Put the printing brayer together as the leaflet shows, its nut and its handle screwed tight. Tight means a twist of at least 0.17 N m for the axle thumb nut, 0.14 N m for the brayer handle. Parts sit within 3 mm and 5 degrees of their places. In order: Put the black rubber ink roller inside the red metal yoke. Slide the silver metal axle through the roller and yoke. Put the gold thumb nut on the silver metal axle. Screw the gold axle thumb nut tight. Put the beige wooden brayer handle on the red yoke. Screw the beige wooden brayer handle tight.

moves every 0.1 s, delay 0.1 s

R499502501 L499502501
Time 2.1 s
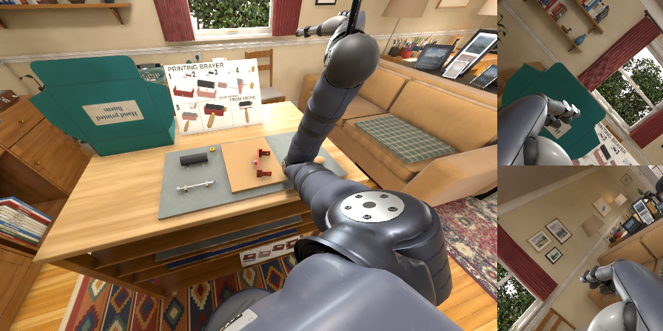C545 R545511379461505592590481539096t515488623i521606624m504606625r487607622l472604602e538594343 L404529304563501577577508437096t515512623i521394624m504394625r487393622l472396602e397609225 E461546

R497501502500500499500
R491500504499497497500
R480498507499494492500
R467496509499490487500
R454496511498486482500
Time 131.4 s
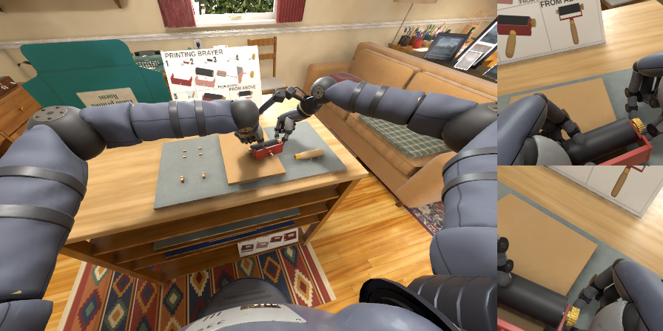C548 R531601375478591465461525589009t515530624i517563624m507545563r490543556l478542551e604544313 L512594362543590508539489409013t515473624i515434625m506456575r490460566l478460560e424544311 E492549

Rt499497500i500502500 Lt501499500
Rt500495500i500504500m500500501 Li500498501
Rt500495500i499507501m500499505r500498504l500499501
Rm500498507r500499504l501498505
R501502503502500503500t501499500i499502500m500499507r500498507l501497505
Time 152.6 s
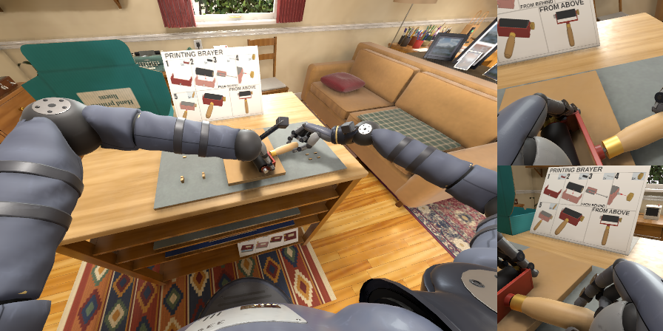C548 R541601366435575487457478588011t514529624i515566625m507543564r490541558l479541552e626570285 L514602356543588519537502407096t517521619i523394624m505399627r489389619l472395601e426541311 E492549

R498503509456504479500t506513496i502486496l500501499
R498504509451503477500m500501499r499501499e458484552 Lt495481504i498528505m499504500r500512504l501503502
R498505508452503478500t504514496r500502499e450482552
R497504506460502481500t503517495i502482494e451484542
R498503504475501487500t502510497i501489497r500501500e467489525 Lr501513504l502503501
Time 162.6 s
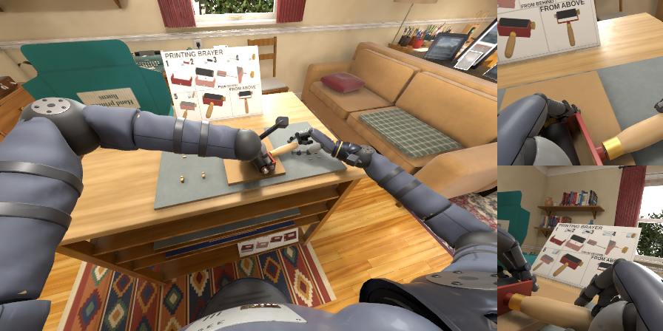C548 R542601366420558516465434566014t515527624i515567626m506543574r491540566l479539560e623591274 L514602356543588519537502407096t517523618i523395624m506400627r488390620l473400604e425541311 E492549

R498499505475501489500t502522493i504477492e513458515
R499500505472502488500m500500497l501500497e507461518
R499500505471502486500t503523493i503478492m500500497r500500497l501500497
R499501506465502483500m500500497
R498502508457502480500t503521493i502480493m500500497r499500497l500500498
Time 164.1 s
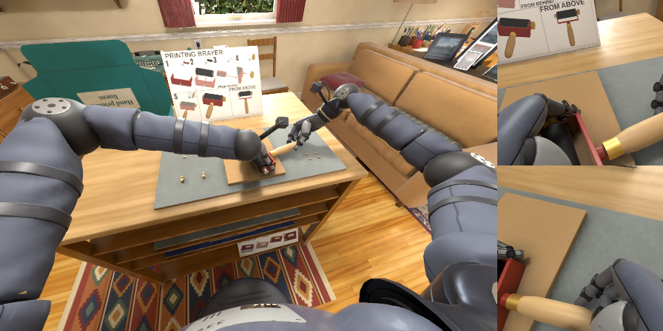C548 R542601367453572448462537585016t515525624i515568626m506544567r490539559l478539554e609568307 L514602356543588519537502407096t517523618i523395624m506400627r488390620l473400604e425541311 E492549

R502500495545498522500m500500501r500500501l500500501e541506441
R501501497536499518500t500499500i500501500m500500502r500500502l500500503
R501502498530499515500m500501504
R500503499528499514500t500503500i500496500m500500506r500501506l501500505
R500504500528499514500t500504500i500495500m500500505
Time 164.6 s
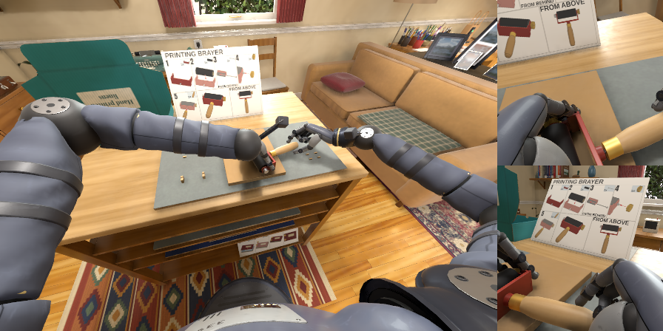C548 R542600366429570500459459581018t515524624i515570626m506544570r490540561l478539556e627575283 L514601356544588519537501407096t517523618i523395624m506400627r488390620l473400604e426541311 E492549

R500505500527499513500t500504500
R502504501513500507500t500501500i500497499e491533480
R501502503494501498500t500509498i501489497m500500499r500500498l500500499e506491497
R499500505481501491500t501517495i503481494m500500497r500500497l500500497
R499499505475501488500t502520494i503480493e513456516
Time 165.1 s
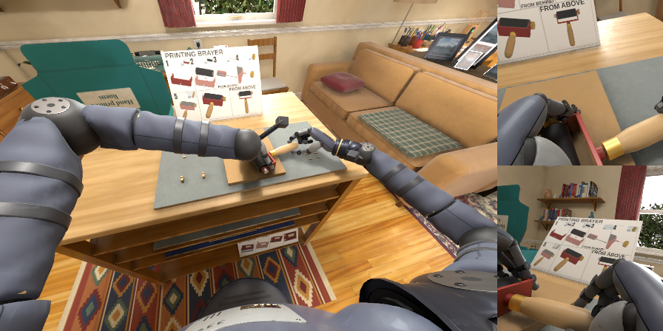C548 R542600366423562512463441571013t515527624i515565625m506544573r490540565l479539559e624589275 L514601356543588519537502407096t517523618i523395624m506400627r488390620l473400604e425541311 E492549

R499500505473502488500m500500497r500500497l501500497
R499501506471502487500i503481494m500500497r500500497
R499501507464502483500t502518495i503482494m500500497l501501498
R499502508457503479500t502517496i503483495m500500497r500500497l500500498
R498503509452503477500t502515496i502484495m500500497l500500498
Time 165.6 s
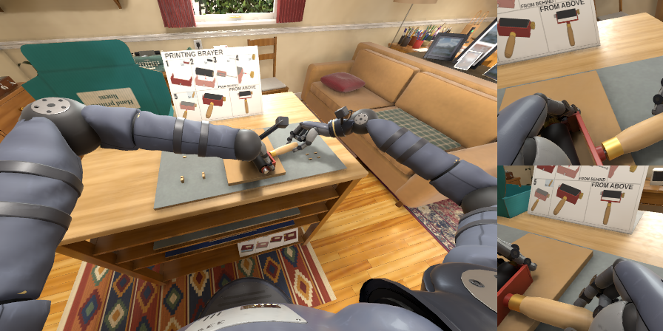C548 R541601366442576471457501590012t515528624i516565625m506544568r490540561l479540555e622573290 L514602356543588519537502407096t517523618i523395624m506400627r488390620l473400604e425541311 E492549

R498504509450503476500t501514496i501485495m500500497r500500497l500500498
R498504507456502479500t501513496i501486496m500500497l500501498e451480547
R499504505466501483500t501510497i501489497e458481534
R501502503486500493500t501504499i501495499m500500501r500501500l501500500e485490513
R502501502508499503500t500499500i501500500r500500501l500499501
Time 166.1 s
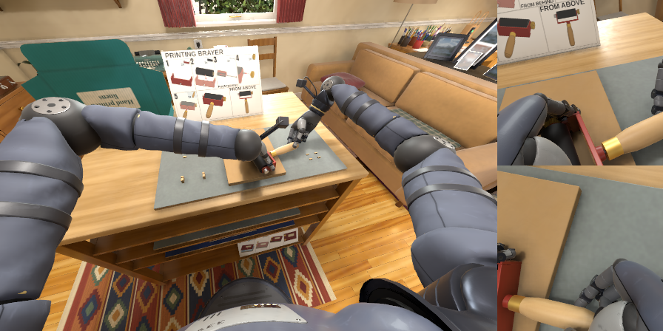C548 R541601367464551422475575561012t515527624i515565625m507544564r491540558l479540552e597565317 L514602356544588519537501407096t517523618i523395624m506400627r488390620l473400604e426541311 E492549

R503500499527498513500t500498500i500502500
R503499497541498520500t499497500i500503500
R503499496549498523500t500497500i500503500
R502499495551498524500t500498500m500500501r500500501l500500501e554509433
R502499496537499517500m500500504r500500502l500500502
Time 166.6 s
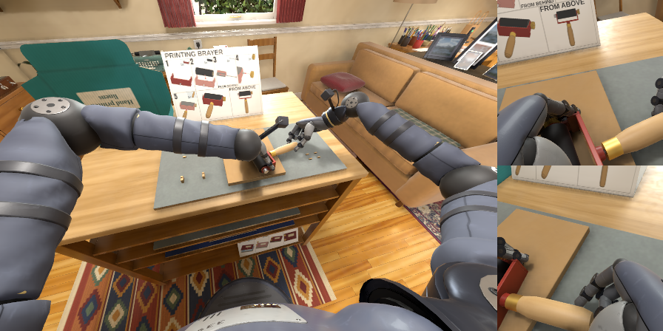C548 R542601367447576463458515590018t516524624i516569626m506544566r491540559l479539553e616570300 L514601356543588519537501407096t517523618i523395624m506400627r488390620l473400604e425541311 E492549

R501499499516500508500m500500506l501499503 Li498527505r502511503l502498499
Rm500500506r500500502
Rt499500500r499500502l501499502
Ri499501499m500500502l500500502
R500503500508499504500r500500502
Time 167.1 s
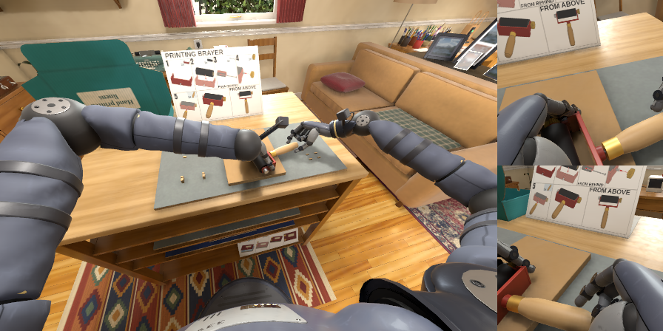C548 R542600366438576481458489590019t515523624i516570626m507544573r490540562l479538557e624572289 L514602356544588519537501407096t517523618i523395625m506400627r489390620l473399604e426541311 E492549

R500504498519499510500i499500500m500500501r500500502 Lr500511503l503498499
R501504498526499513500r500500502l500500501
R502504498528499513500t500504500i500498500r500500503l500500502
R501505499528499513500i500495500
R500505500526499513500t500504500i500495500
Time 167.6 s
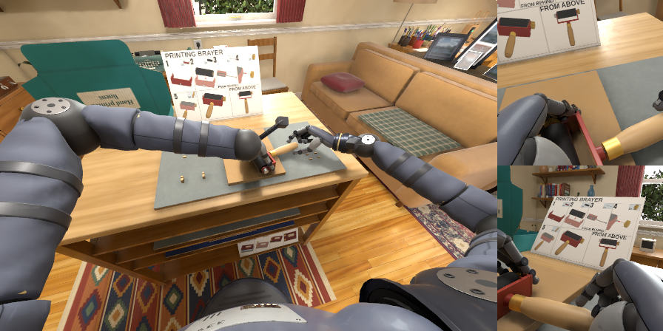C548 R542600365425566508462447576017t515525624i515570625m507543574r490540565l479538559e626579279 L514602356544588519537501407096t517523618i523395625m506400627r489390620l473399604e425541311 E492549

R501504502510500506500t500503500i500496500e492528484
R500502504491501496500t501509498i502491498m500500499r500500499l500501499e509483501
R498499505479501490500t502519494i503481493m500500497r500500497l501500497e517455514
R498499505473501488500t503525491i504477491e512456518
R499500505471501487500t503522492i503479492m500500497r500500497l501501497
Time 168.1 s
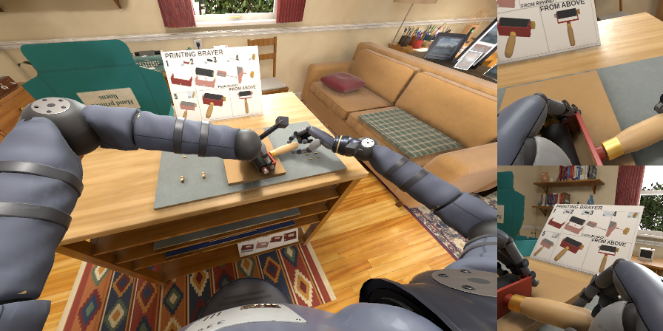C548 R542600366426567505461451578011t515528624i516565625m507544572r490540564l479539558e625584278 L514602356543588519537501407096t517523618i523395625m506400627r489390620l473399604e426541311 E492549

R499501506468502486500t503523492i503478492m500500497r500500497l501500497
R499502507461502482500m500500497r500500497l500500498
R499502509455502479500t502522493m500500497r500500497l500500498
R498503509452502477500t502521493i503479493m500500497r500500497l500500498
R498504508452502477500t502519494i503481494m500500497l500501498
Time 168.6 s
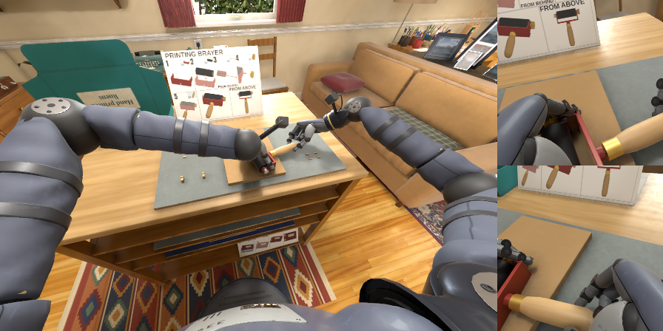C548 R541601366449573454460527587011t515529624i515566625m507544567r491540560l479539554e618573298 L514602356544588519537501407096t517523618i523395625m506400627r489390620l473399604e426541311 E492549

R499505507458502479500t502518495i503482495m500500497r500501498l500501498e453478543
R500504505470501485500t501512497i502488497e464482529
R501501503493499496500t500504499i500496499m500500501r500500501l500499501e496492504
R502501501514499506500t500499500i499500500m500500502l500499501
R503500498532499515500t500498500i500502500
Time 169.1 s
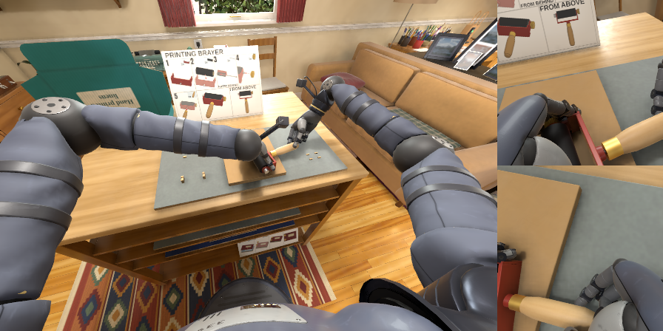C548 R542601367463554424473572564012t515528624i515567625m507544565r491540558l479540553e597565317 L514602356544588519537501407096t517523618i523395625m506400627r489390620l473399604e426541310 E492549

R504499497544498521500t499497500i500502500
R503499495550498524500
R502499495550498524500
R502500496543499520500t500498500m500500503r500500502l500500502e535505445
R501501497534499516500t500498500m500500505l500500503
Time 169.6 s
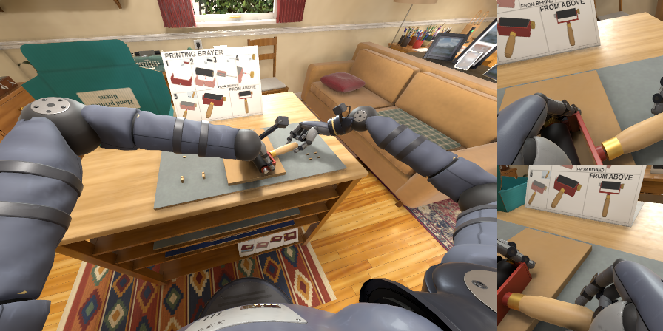C548 R542601366439576479457490590016t515525624i515569625m507544566r491540559l478539553e622573292 L514602356543588519537501407096t517523618i523395625m506400627r489390620l473399604e425541311 E492549

R500502498530499515500i500501500m500500506l501499503
R500504499529499514500t500504501i500495500m499500506r499500505l501500505
R501504500529499514500 Lt496481505l502498499
R502504501522500511500e485549473
R502502502503501502500t501504499i501496499m500501500e499510489
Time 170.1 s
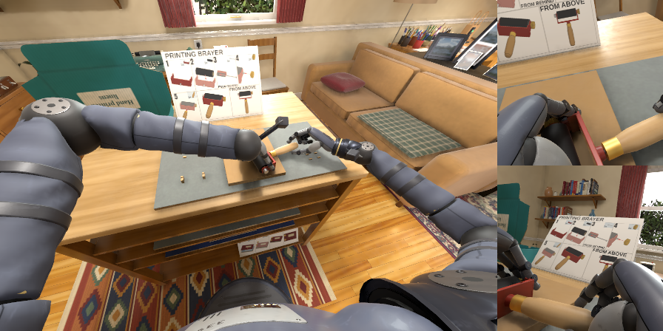C548 R541601366421559515465435567014t515526625i515567626m506543574r490540565l479539559e624588276 L514602356544588519537501407096t517523618i523395625m506400627r489390620l473399604e425541311 E492549

R499500504485501493500t501509497i502490497m500500497r500501498l500500498
R498499505476501489500t501510497i502489497r500500497
R500500505473502488500t501511497i501490497m500500497l501500497
R500500505472502487500t501516496i501486496m500500497r500500497l501501497
R499501506467502485500t502517495i502484495m500500497r500500497
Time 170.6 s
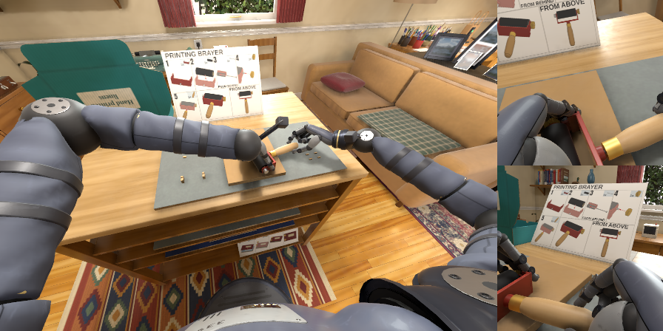C548 R542601366431572495459466584012t515527624i516566625m506544571r490540563l479539557e626578281 L514602356544588519537501407096t517523618i523395625m506400627r489390620l473399604e426541311 E492549

R499501508460502481500t502518495i502483495m500500497l500500498 Li497525505l502498499
R499502509454502478500t502516495m500500497r500501497l500500498
R499504509451502477500t501515496i502484495m500500497l500500498
R499504508453502478500t501514496i502485496m500500497r500501497l500501498 Lt496480505i497527505
R499504506461501481500t501513497i502486496m500500497r500501498l500501498e453480541
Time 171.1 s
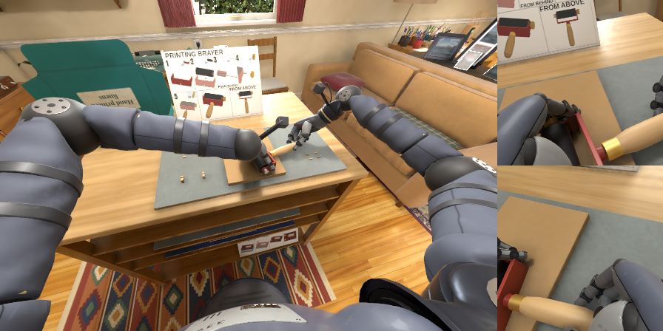C548 R542601367456565438465551578011t516528624i516566625m506544566r490541558l479540553e611569306 L514602356544588519537501407096t517523618i523395624m506401627r489390620l473398603e426541311 E492549

R500503504477500488500t500507498i501492498m500500499r500500499l500500499
R501501502499499499500t500501500i500499500m500500502r500500501l500499501
R503501500520499509500t500499500i500501500
R504499498537499517500t500497500i500502500
R503499496546498522500t500497500i500502500
